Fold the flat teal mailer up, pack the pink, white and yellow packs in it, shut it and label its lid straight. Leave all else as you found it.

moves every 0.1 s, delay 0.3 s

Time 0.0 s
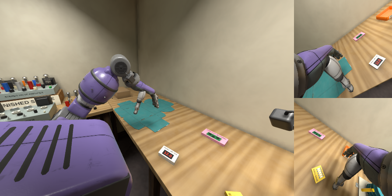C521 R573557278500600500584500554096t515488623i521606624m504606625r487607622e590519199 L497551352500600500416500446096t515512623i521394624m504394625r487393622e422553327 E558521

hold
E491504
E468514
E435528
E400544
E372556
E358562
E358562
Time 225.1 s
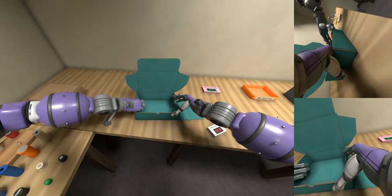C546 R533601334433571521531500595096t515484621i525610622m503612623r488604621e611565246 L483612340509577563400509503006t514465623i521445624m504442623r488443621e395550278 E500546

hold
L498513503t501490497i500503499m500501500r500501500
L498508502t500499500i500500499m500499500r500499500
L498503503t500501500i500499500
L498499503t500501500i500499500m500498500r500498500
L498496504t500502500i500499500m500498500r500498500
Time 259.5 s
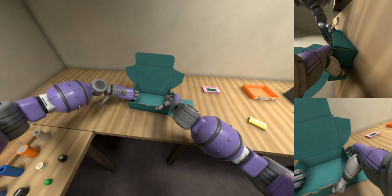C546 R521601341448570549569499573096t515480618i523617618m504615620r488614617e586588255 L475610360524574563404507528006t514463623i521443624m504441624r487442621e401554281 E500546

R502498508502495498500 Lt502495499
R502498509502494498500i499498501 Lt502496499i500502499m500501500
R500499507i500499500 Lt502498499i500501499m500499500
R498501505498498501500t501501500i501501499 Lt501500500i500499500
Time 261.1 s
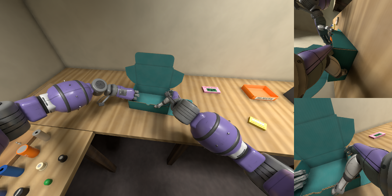C546 R519600345446570547565500576096t516478618i524616619m504615620r488616616e586587258 L475610360524574563404507528009t514465624i521442625m504440624r487442621e401554282 E500546

Ri494497501 Lt500502500i500497500m500498500r500497500
Lt500502500i500496500m500497500r500497500
Rt502501500i494497500 Lt500503500i500496500m500496500r500496500
Rt504501500 Lt500503500i500497500r500495500
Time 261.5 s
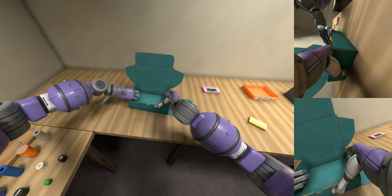C546 R519600345446570547565499576096t515479618i523616619m504615620r488616616e586587257 L475610360524574563404507528011t514466624i521441625m504440624r487441621e401554282 E500546

hold
R499506501497501501500t502501500i494496501 L499505501502499498500t501505501i500495501m500496501r500494500
R499506502498503501500i493496501m501500500 L500505502502499496500t501503501i500497501m500498501r500498500
R498506502498504501500 L501505503503500495500t501507500i500494500m500494500r500495500
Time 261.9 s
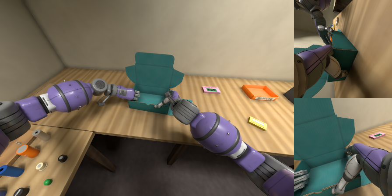C546 R519600345446570547565499576096t516479618i522616618m503616620r488616616e586587257 L475610360525574563404508528018t514470624i521437625m504436624r487436621e401555282 E500546

R498506502498504500500i493496502 L502505504503500494500t500501500i500499500m500499500r500501500
R498506502t501500500m501499500 L502505505503500493500t500505500i500495500m500495500r500495500
R498506502498502501500i493495502 L502504505503500493500t500501500i500499500m500499500r500499500
Re499499502 L502504506503500493500t500507500i500494500m500494500r500493500
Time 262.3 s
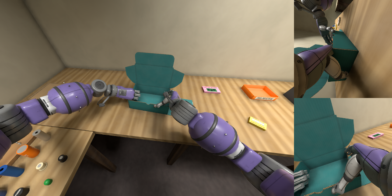C546 R519600345448570549568499574096t516480618i522616618m503616620r488616616e584588258 L476610361528572564405512528029t515475624i521431625m504431625r487431621e401557281 E500546

L502505506503499492500t500501500i500499500m500499500r500499500
Rt501499500m502498501 L503504506503499492500t500506500i500494500m500495500r500495500
R500506500i494494501 L502504505503499492500t500501500i500499500m500499500r500499500
L502504506503499493500t500506500i500494500m500494500r500494500
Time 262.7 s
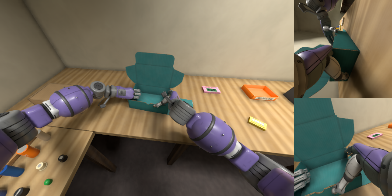C546 R519600346449570550569498572096t516479617i521616619m503616620r488616616e583588258 L477609362535567565406521528037t515479624i521427625m504427625r487426622e403562279 E500546

Rt502500500 L502505507503499493500t500507500i500493500m500493500r500493500
L502505506503499493500
Rt499500500m502498501 L502505505502499493500
Ri494494502 L502505505502499495500
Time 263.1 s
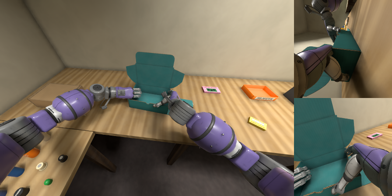C546 R519600346449570551569498572096t517478617i521615618m504616620r488616616e583588259 L478608364542561567409531528049t515485624i521421626m504421625r487420622e405568277 E500546

L501506504
Rt499500500
Rt500500501
hold
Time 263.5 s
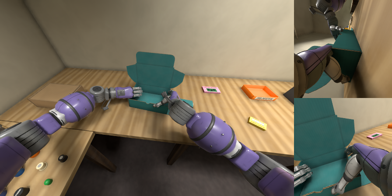C546 R519600346449570551569498572096t516478617i521615618m504616620r488616616e583588259 L479608365546557568411537528055t515488624i521418626m504418625r487418622e407570276 E500546

Rt501501500i493494502m501497500 L500508503
Rt500501500i493493503 L500509502
L500511501e505511496
Rt499501500 L500513501e506513495
Rm501498501 L500514500e506512495
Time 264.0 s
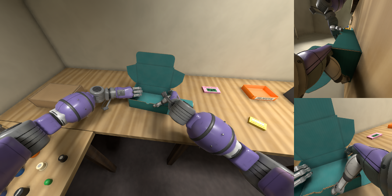C546 R519600346449570551569498572096t516478618i521615618m504616620r488616616e583588259 L479608365546557568412537528055t515488624i521418626m504418625r487418622e407571276 E500546

L500515500
Rt500501500
hold
hold
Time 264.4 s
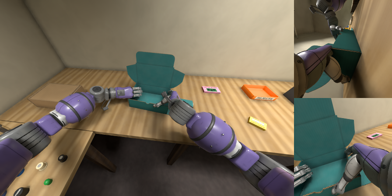C546 R519600346449570551569498572096t515479618i521615619m504615620r488616616e583588259 L479608364545559567411537527055t515488624i521418626m504418625r487418622e407572276 E500546

Rt499500500i494493502
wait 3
Ri494494501m500499500
hold
Ri495494501
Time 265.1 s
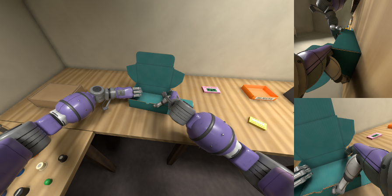C546 R519600346450570551569498572096t515479617i521615619m504615620r488616616e583588259 L478608364545560567411537527055t515488624i521418626m504418625r487418622e407572276 E500546

Rt501500500i495494502
hold
Rt502500500m500500501
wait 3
L500510501
Ri496494502 L500505501
L501500501
Rm500500499 L501494501503500499500
L499484501498501502500
